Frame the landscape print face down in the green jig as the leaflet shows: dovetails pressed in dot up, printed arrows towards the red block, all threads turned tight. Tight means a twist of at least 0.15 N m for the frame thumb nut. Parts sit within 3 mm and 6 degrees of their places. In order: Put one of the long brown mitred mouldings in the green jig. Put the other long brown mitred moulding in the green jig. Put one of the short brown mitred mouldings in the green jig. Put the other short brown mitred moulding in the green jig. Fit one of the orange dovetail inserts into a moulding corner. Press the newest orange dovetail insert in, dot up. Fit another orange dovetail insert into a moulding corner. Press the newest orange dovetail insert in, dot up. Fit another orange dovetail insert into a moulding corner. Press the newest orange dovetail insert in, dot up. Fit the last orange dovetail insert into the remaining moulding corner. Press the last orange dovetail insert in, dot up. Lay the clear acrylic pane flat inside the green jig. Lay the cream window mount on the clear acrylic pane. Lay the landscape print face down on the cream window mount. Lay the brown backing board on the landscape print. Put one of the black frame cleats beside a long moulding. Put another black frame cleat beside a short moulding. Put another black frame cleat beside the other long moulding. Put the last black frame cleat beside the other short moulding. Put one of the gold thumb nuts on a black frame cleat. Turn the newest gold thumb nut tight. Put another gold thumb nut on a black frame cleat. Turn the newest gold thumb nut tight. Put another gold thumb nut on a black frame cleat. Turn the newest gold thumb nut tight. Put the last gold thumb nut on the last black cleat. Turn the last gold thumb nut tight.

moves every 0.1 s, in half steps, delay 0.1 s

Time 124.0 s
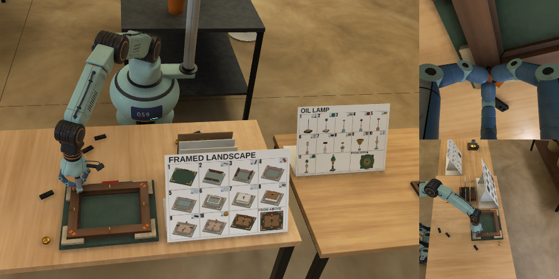C542 R406792503497600497444496417007t500490631i511505633m489505632e431693581

R500506500
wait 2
Rt500503498i490497493m510497493
Rt500501499i496499498m504499498
Rt500499500i501500500m499500500
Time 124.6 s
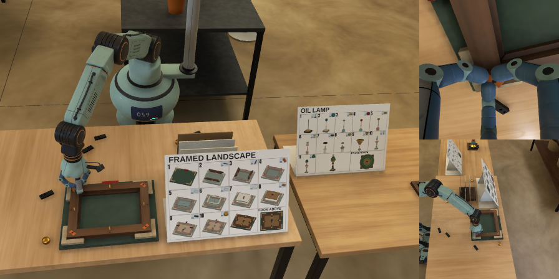C542 R406794503497600497444496417007t500490631i511505633m489505632e431694580

Rt500497500i502501500m497501500
Ri502501500
hold
Rt500499500i501501500m500501500
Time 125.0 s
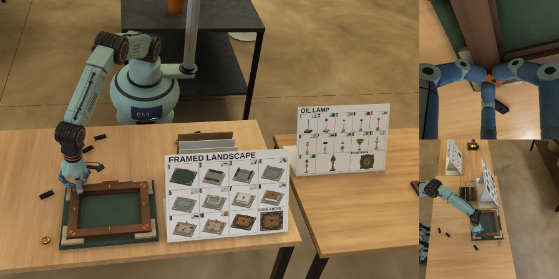C542 R406794503497600497444496417011t500487632i512506633m487506633e431694580

R500494497501500499500t500499501
R499488496503500497500t500499501i500501500
R494486494504500496500
R493490493507500496500t500505500i495498500m505498500
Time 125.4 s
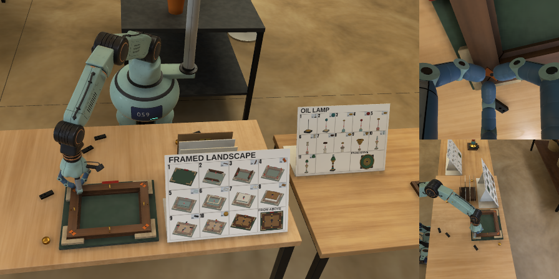C542 R406792502498600498444497417013t500486632i513507633m487507633e430695580

R497502494
R500514497t500505500i495497500
R501518501t500504501i495497500m505497500
R501518501t500504500i495497499
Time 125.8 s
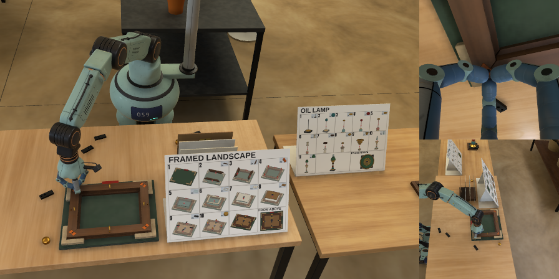C542 R405792501500600501444501417004t500491632i509505633m491505633e429698579

R500516500t500504500m505497500
R500520500t500505497i493496495m506496495
R500522500t500512490i483490485m516491485
Rt500519483i476486474m524486474
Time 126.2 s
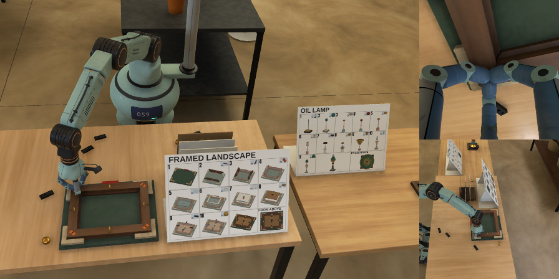C542 R405794501500600500444500417000t500493633i507504633m493504633e429699578

Rt500519484i476486474m524486474
R500512500i476486475m524487475
R500494500
R500476500
R500476500
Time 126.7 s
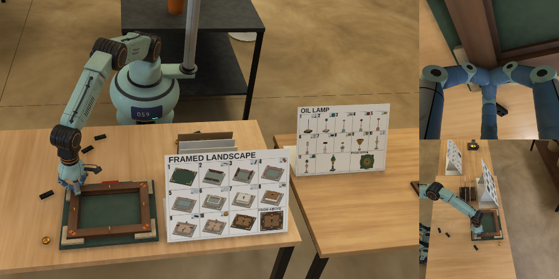C542 R405794501500600501444501417000t500495631i505504631m494503631e429699578

R501488501
hold
hold
R503480500
